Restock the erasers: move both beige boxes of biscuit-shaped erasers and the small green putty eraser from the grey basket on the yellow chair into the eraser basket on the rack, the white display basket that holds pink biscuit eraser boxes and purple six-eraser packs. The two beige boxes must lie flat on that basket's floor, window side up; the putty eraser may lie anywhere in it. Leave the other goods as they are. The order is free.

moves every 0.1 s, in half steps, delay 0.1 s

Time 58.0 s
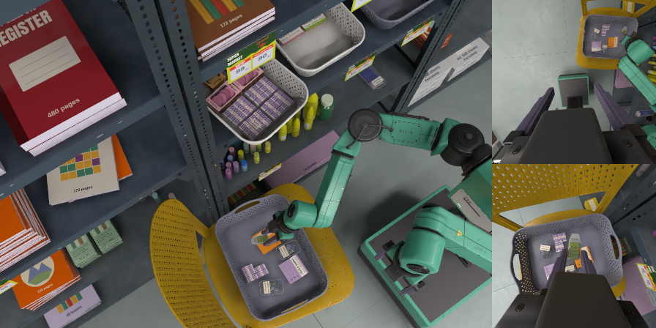C568 R501886340458590493488503599026e571806398 L571788295501600500445500584080e638761290

R495386515504514501500
R497386516502516500500e505460507
R498386518502516502500
R498386518503516505500
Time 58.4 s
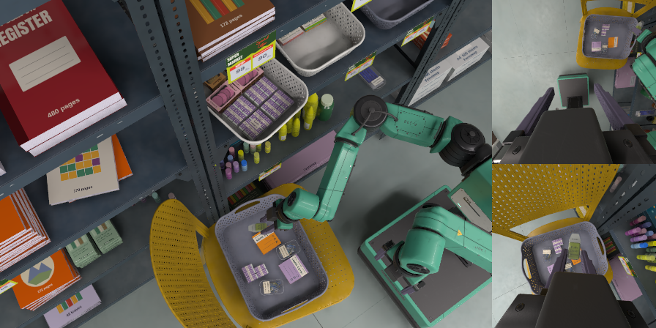C568 R499862344457590498498501600026e572798402 L571788295501600500445500584080e637761290

R500386518503516505500
R502386521501518506500
R504386521500518508500
R506386522500518508500e508464500
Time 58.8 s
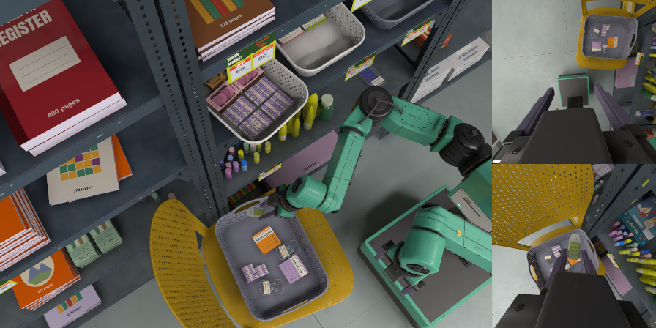C568 R499839348453588504510501599026e573793404 L571788295501600500445500584080e637761290

R507386522502518511500
R509386523501518513500
R509386524499516512500
R509386526497516514500e509464496
